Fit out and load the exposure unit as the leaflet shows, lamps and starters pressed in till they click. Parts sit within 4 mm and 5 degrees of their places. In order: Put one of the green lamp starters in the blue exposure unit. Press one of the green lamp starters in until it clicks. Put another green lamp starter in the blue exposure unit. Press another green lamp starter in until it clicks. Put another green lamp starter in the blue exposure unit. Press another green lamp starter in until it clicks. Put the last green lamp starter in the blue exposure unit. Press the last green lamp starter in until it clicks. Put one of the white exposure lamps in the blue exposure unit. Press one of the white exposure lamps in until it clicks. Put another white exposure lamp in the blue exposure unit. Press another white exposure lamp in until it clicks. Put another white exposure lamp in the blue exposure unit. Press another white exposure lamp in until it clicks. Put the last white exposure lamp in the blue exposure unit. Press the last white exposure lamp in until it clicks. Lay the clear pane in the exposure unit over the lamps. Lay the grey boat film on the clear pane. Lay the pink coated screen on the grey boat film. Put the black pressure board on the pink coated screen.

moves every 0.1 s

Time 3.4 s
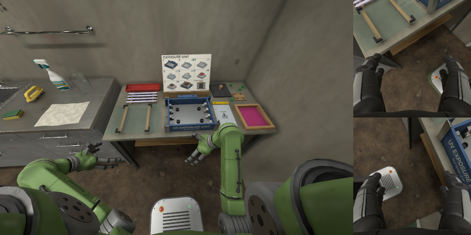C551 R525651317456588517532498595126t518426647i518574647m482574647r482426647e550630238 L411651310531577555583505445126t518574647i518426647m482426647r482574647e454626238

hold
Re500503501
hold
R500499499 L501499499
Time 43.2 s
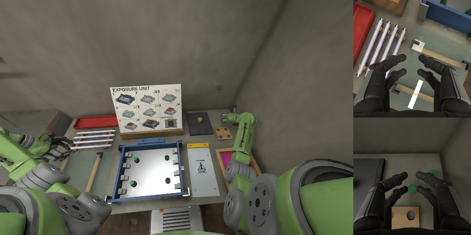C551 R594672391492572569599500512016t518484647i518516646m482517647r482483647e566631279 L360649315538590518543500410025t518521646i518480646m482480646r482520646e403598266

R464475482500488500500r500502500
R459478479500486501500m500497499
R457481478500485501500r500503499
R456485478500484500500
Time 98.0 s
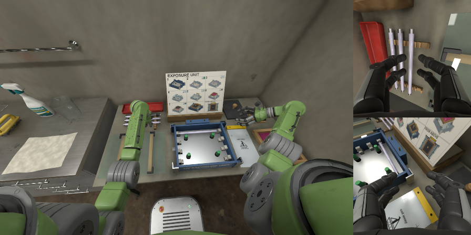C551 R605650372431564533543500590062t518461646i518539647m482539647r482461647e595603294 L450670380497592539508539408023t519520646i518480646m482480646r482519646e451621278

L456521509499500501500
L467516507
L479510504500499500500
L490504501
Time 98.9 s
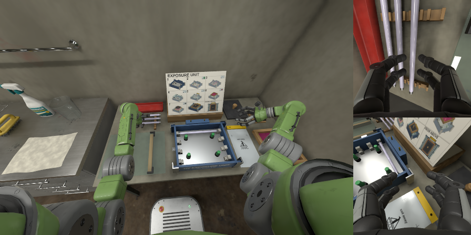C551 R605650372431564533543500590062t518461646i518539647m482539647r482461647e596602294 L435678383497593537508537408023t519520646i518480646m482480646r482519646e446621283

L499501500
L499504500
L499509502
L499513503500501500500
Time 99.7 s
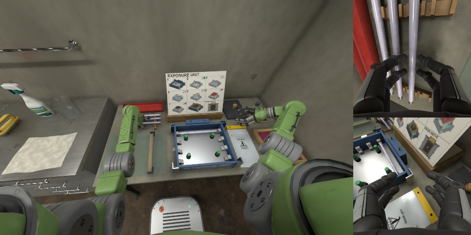C551 R605650372431564533543500590062t518461646i518539647m482539647r482461647e596602294 L435686386497593537508537408018t519517646i518483646m482482646r482517646e446622286

Lt500496500i500504500m500504500r500496500
Lt500499500i500502500m500502500r500499500
Lt500495498i500508497m500508497r500492497
Lt500490496i500515494m500515494r500485494
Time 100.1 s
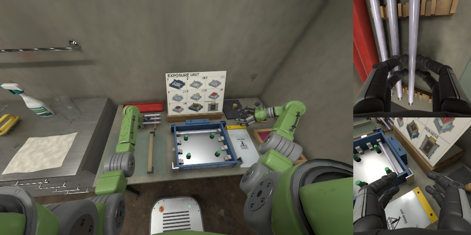C551 R605650372431564533543500590062t518461646i518539647m482539647r482461647e596602294 L435686386497593537507537408012t519515646i518486646m482486646r482514646e446622286

Lt500487495i500519492m500518492r500482492
L499497499i500517493
L499494499m500516493
L501488498
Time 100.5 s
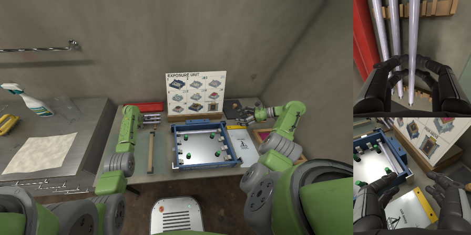C551 R605650372431564533543500590062t518461646i518539647m482539647r482461647e596602294 L435685386497593537508537408010t519513646i518487645m482487645r482513645e446621286

L504481496
L511473492
L520468487499500500500
L529465483
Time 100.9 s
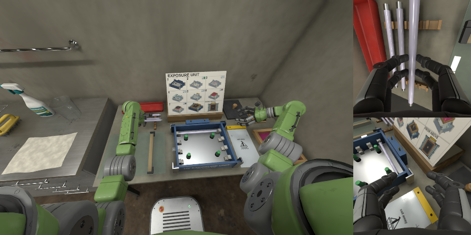C551 R605650372431564533543500590062t518461646i518539647m482539647r482461647e596602294 L441673382497593537507537407010t519513646i518487645m482487645r482513645e448620283

L535465480498500500500
L537468477
L538470476498500499500e513496488
L541477475498500499500e513498488
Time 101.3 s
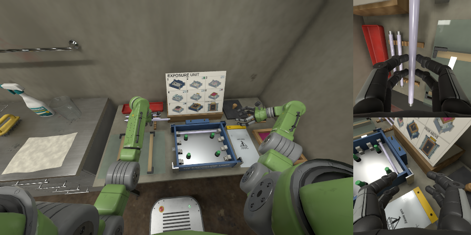C551 R605650372431564533543500590062t518461646i518539647m482539647r482461647e595602295 L457660373497593535507536407010t519513646i518487645m482487645r482513645e453618276

L544485474498500499500e514499488
L546493473497500500500
L547497472
L548501473498501499500
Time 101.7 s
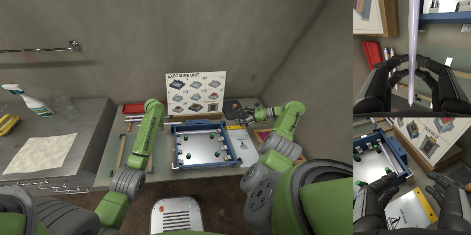C551 R605651372431564533543500590062t518461646i518539647m482539647r482461647e595603295 L477658362496594533507533406010t519513646i518487645m482487645r482513645e459619270

L548503475498501499500
L550505481498500499500
L552505486498500499500
L553505489498500499500
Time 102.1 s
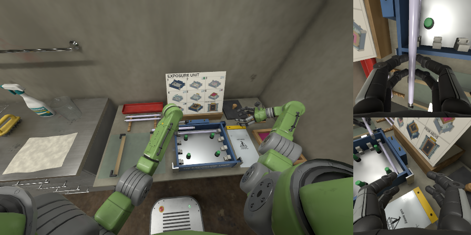C551 R605651372431564533543500590062t518461646i518539647m482539647r482461647e595603295 L499660355497595531507531405010t519513646i518487645m482487645r482513645e465618268

L553505489498500499500
L553505489498500499500
L552505489
L552505490499501499500
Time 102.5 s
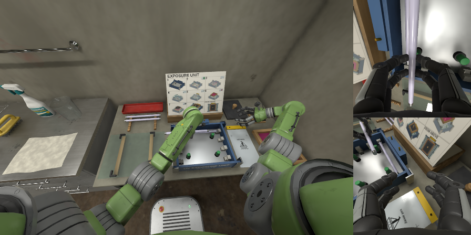C551 R605651372431564533543500590062t518461646i518539647m482539647r482461647e595603294 L521663350497596528508528404010t519513646i518487645m482487645r482513645e475615271

L551508490498501499500
L546515490
L540523491499500499500
L527525494
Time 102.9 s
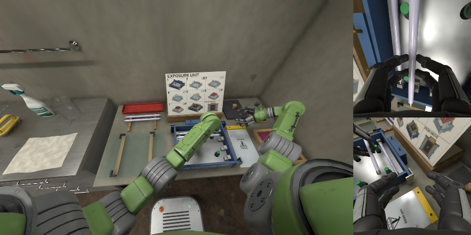C551 R604651372431564533543500590062t518461646i518539647m482539647r482461647e595603294 L540670347497597526507526404010t519513646i518487645m482487645r482513645e486612275

L514521496
L504513498
hold
hold
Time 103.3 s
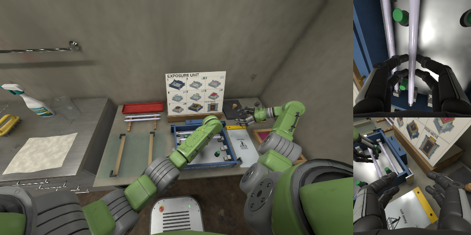C551 R604651372431564533543500590062t518461646i518539647m482539647r482461647e595603294 L543675346498597526507526404010t519513646i518487645m482487645r482513645e489613276

L499499499
hold
hold
hold
hold
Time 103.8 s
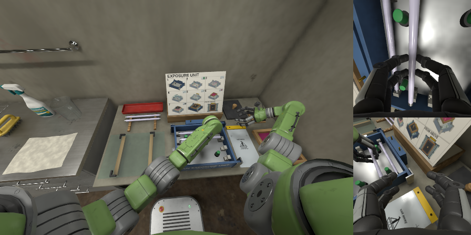C551 R604651372431564533543500590062t518461646i518539647m482539647r482461647e595603294 L543675347498597526507526404010t519513646i518487645m482487645r482513645e489613276

L498501499t500486493i500520491m500519492r500480491
L498504499t500484492i500522489m500521490r500478489
L498508499i500523489m500522490r500477489
L499511499500499500500t500483492i500524488m500523489
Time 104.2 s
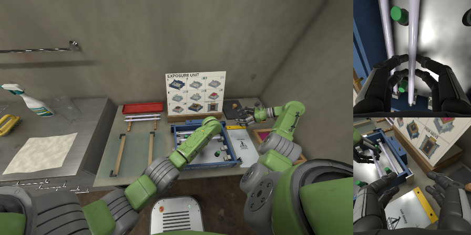C551 R605651372431564533543500590062t518461646i518539647m482539647r482461647e595603295 L543678347498597526508526404010t519513645i518487645m482487645r482513645e489613276

L499513498r500476488
L499511498
L498508498
L499504499t500487494i500519491m500518492r500482492
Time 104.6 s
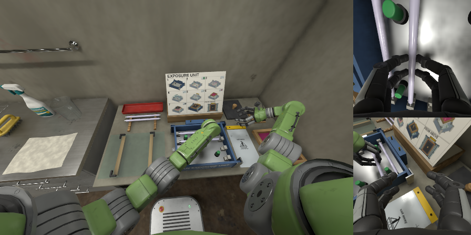C551 R604651372431564533543500590062t518461646i518539647m482539647r482461647e595603294 L542682346497597526508526404010t519513645i518487645m482487645r482513645e489615276

Lt500496498i500507498m500506498r500494498
L499500499t500501500i500499500m500499500r500501500
Lt500501500i500499500m500499500r500501500
Lt500501500i500498500m500499500r500501500
Lm500499500
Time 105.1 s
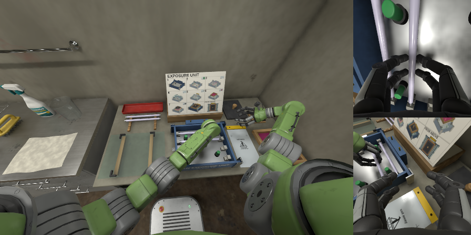C551 R605651372431564533543500590062t518461646i518539647m482539647r482461647e595603295 L543683347498597526508526404014t519515646i518485646m482485646r482515646e489615276

L499499499
L499496498
L500492497500501500500t500499501i500501501m500501501r500499501e501500501
L500490497t500497501i500503501m500503501r500497501e501500500
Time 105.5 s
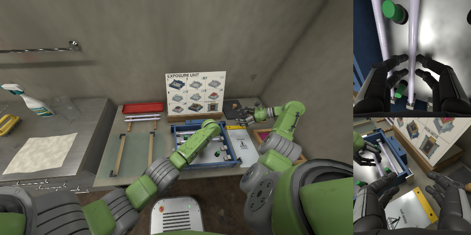C551 R605651372431564533543500590062t518461646i518539647m482539647r482461647e595603294 L543681346498597526508526404015t519515646i518484646m482484646r482515646e489615276

L500489497i500504501e501499500
L500491497t500495500i500505500m500505500r500495500
L499494497t500495500i500506500m500505500r500495500
Lt500495500i500506500m500505500r500495500
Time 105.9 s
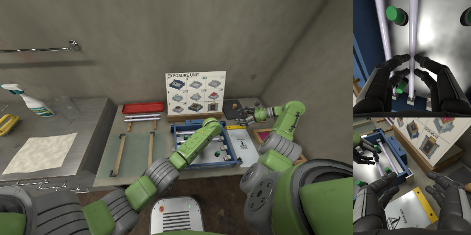C551 R605650372431564533543500590062t518461646i518539647m482539647r482461647e595603295 L543678345498597526507526404005t519510647i518489647m482489647r482511647e489614275

L499500499t500495500i500506500m500505500r500495500
L499503500t500495500i500505500m500505500r500495500
L499504500t500493497i500512495m500511495r500489495
L498506499t500489495i500518491m500516492r500483492
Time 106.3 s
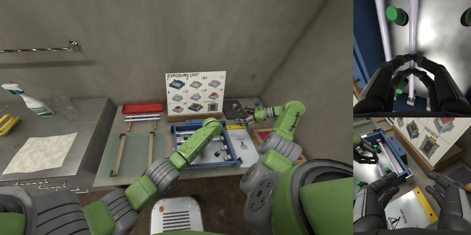C551 R605650372431564533543500590062t518461646i518539647m482539647r482461647e595603295 L543678346498597526507526404000t519506647i518493648m482494647r482507647e489614275

L497511499t500495497i500511494m500508496r500490495
L496514499i500510495m500507497
L495518499r500490496
L495519499
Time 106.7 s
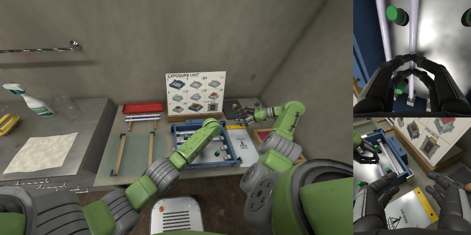C551 R605650373431564533543500590062t518461646i518539647m482539647r482461647e595603296 L543679347498596527508527404000t519505646i518493647m482493645r482508646e489615277

L495520499
hold
L495518499
L497509499
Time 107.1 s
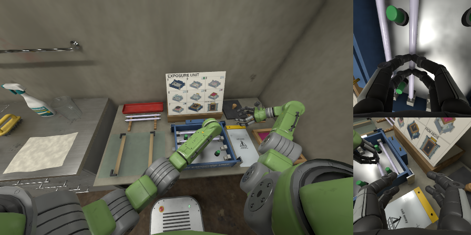C551 R605650373431564533543500590062t518461646i518539647m482539647r482461647e596603296 L543679347498596527508527404000t519505646i518492647m482493645r482507646e489615277

L498501499r500491497
L499499499t500501500i500506497m500503499r500496498
L499498499t500508500i500496499m500494500r500505499
L499499498t500513501i500489500m500488501r500510500
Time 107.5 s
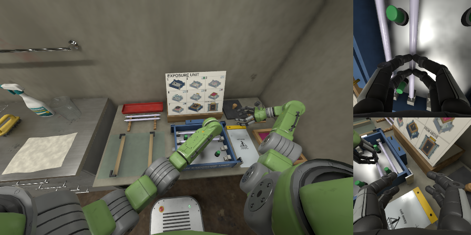C551 R604650372431564533543500590062t518461646i518539647m482539647r482461647e595603294 L543678345497597526507526404001t519510646i518492646m482492645r482509646e489614275

L499500498500500499500i500488500m500488501r500511500
L499501499t500507501r500508501
L499503500i500496500
L499506501
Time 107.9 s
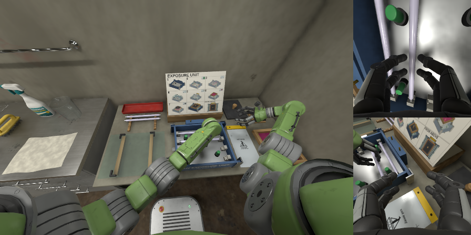C551 R605650372431564533543500590062t518461646i518539647m482539647r482461647e595603295 L543680346498597525508525404021t519519647i518481646m482482646r482519647e489614276

L498507501m500499500
L498505501
L499503500t500496499i500502500m500503500r500497500
Lt500495498i500505498m500506498r500494498
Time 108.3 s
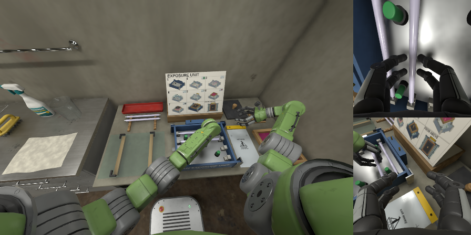C551 R604650372431564533543500590062t518461646i518539647m482539647r482461647e595603294 L543682346498597525508525404019t519517647i518482646m482482646r482518647e489615276

L499501499t500483493i500523491m500523490r500477490
Lt500498500i500503500m500502500r500498500
Lt500492497i500510496m500511496r500488495
L499498499t500481491i500525487m500526487r500473486
L499496499t500475486i500534480m500535479r500464478
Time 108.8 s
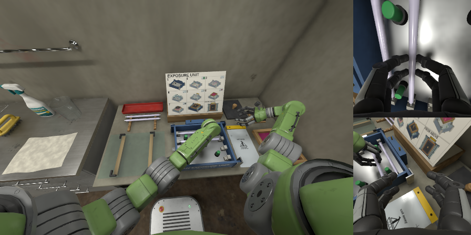C551 R604650372431564533543500590062t518461646i518539647m482539647r482461647e595603295 L543682346498597525508525404010t519513645i518487645m482487645r482513645e489615276

Lt500478488i500530483m500531482r500468481
Lt500480489i500527485m500528484r500470483
Lt500481491i500525487m500526486r500472485
Lt500482491i500524488m500525487r500473486
Lt500486494i500518492m500519491r500479491
L499497499t500495498i500507497m500507497r500493497
L499498499t500501500i500500499m500499500r500500499
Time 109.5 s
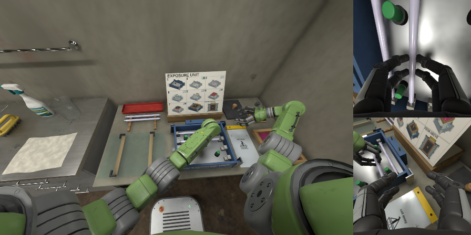C551 R604650372431564533543500590062t518461646i518539647m482539647r482461647e595603294 L543682346498597525507525404011t519514646i518487645m482487645r482514646e489615276

Li500499500m500499500r500501500
L499498498t500501500i500498500m500498500r500501500
L498493497t500501500i500498500m500498500r500501500
L496486496t500501499i500498500
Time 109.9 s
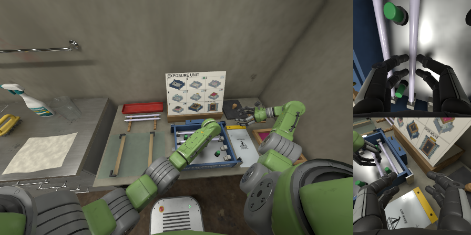C551 R604650372431564533543500590062t518461646i518539647m482539647r482461647e595603295 L543680346498597526508526404015t519516646i518485645m482485645r482516646e489615276

L488476498i500498500m500497500r500502499
L478471503t500502500i500497501m500497500r500503500
L466473510501500500500t500503501i500496501m500496501
L456479516r500502501
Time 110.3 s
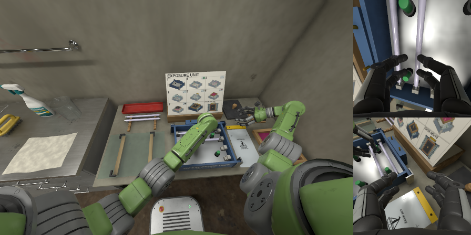C551 R604650372431564533543500590062t518461646i518539647m482539647r482461647e595603295 L534670348498596526507526404020t519518646i518482646m482482646r482519646e483614274

L451483519501500501500r500502501
L451484521502500501500
L451486521
L451486521502500501500t500501500
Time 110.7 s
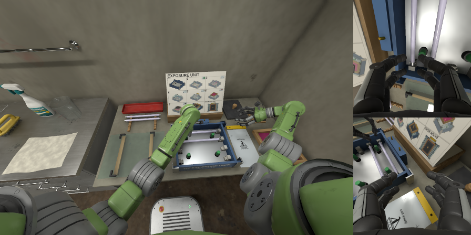C551 R605650372431564533543500590062t518461646i518539647m482539647r482461647e595603295 L514663357498596528507528404023t519520646i518481646m482480646r482520646e474614275

L451486520i500499501
Re501498501 L451487520502499500500e484502508
L450491520
L451496520502500501500
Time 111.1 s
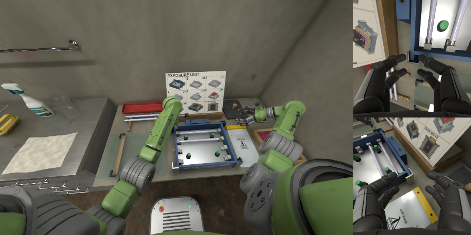C551 R605650372431564533543500590062t518461646i518539647m482539647r482461647e595602295 L493658366498595530508530405025t519521646i518479647m482480646r482520646e466614277

L451503521502500501500
L451509520502500501500
L451513520
L452515520502500500500
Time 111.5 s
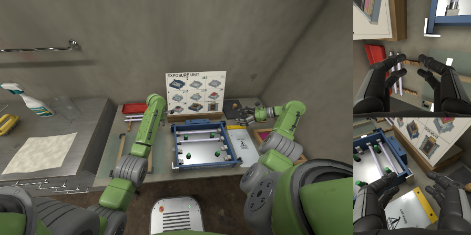C551 R605650372431564533543500590062t518461646i518539647m482539647r482461647e595602295 L473661376497595532507532406025t519521646i518479647m482480646r482520647e460616281

L452516520502500500500
L452517519503500500500
L452518519
L453519519502500501500
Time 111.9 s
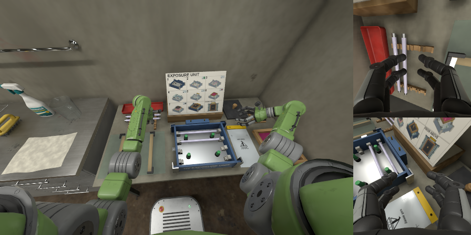C551 R605650372431564533543500590062t518461646i518539647m482539647r482461647e595602294 L453669385498594534507534406025t519521646i518479647m482480646r482520647e452617286

L456519519502500501500
L460519517
L470515512502500500500
L481510507
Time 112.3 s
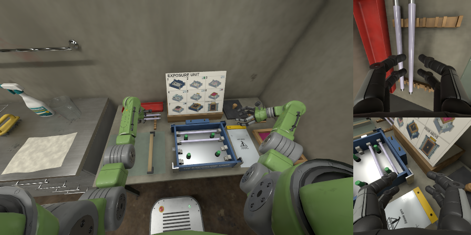C551 R605650372431564533543500590062t518461646i518539647m482539647r482461647e596602294 L437676392497593536507536407025t519521646i518479647m482480646r482520647e446616292

L491505502
hold
hold
hold
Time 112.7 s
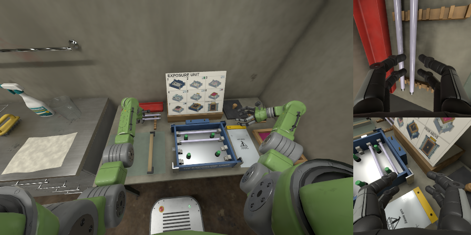C551 R605650372431564533543500590062t518461646i518539647m482539647r482461647e596602294 L434678393497593537507537407025t519521646i518479647m482480646r482520647e445616293

hold
hold
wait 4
L500502499
L500504500
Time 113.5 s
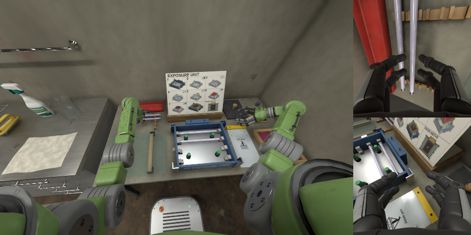C551 R605650372431564533543500590062t518461646i518539647m482539647r482461647e596602294 L434678393497593537507537407025t519521646i518479647m482480646r482520647e445616293

L499508502
L499511504501499500500
L499514504
L499513503t500498500i500503500m500502500r500497500
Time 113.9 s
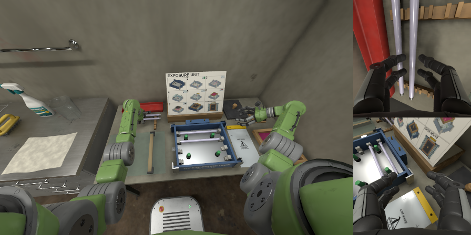C551 R605650372431564533543500590062t518461646i518539647m482539647r482461647e596602294 L434683395497593537507537407025t519521646i518479647m482480646r482520647e445616295

L499509502t500496500i500505500m500505500r500495500
L499506501i500506500
Lt500496500m500504500r500496500
Lt500499500i500504499m500503499r500497499
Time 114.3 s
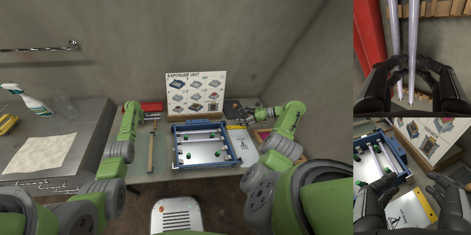C551 R605650372431564533543500590062t518461646i518539647m482539647r482461647e596602294 L434686396497593537507537408015t519516646i518485647m482485646r482516647e445616297

Lt500495498i500509496m500509497r500491497
Lt500490496i500516493m500516493r500484493
Lt500487495i500518492m500518492r500481492
L499497499
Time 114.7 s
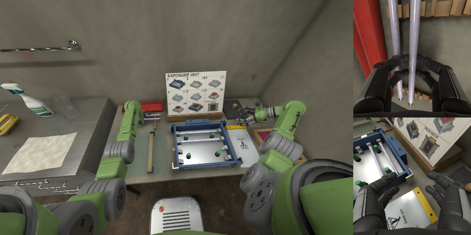C551 R605650372431564533543500590062t518461646i518539647m482539647r482461647e596602294 L434686396497593537507537408011t519514646i518488645m482487645r482514646e445616297

L499494498
L499488497r500482492
L500482493
L501476482
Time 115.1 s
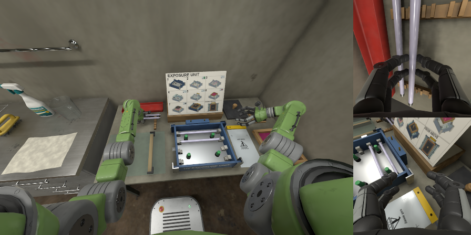C551 R605650372431564533543500590062t518461646i518539647m482539647r482461647e596602294 L434682395497593537507538408010t519514646i518488645m482487645r482514646e445616295

L502474470
L502475459499500500500
L503477452498500500500
L504478449e504510460
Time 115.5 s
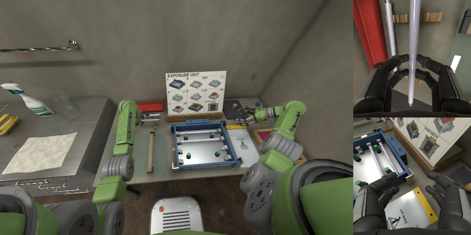C551 R605650372431564533543500590062t518461646i518539647m482539647r482461647e596602294 L436671380497593537507537407010t519514646i518488645m482487645r482514646e446620280

L508479452498500499500e505509464
L520479462
L532479472497500499500
L542481479
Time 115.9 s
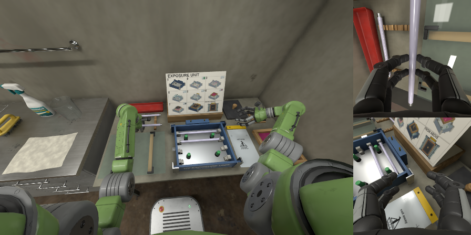C551 R605650372431564533543500590062t518461646i518539647m482539647r482461647e596602295 L444662364497594535508535407010t519514646i518488645m482487645r482514646e450623267

L547483482498500500500
L550491483498500500500
L551498482
L552502482498500499500
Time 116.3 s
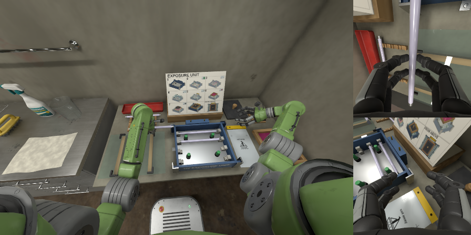C551 R605650372431564533543500590062t518461646i518539647m482539647r482461647e595602295 L464658356497594533507533406010t519514646i518488645m482487645r482514646e455621262

L552503482498500499500
L552503483498500499500
L551504483
L551503483499500499500
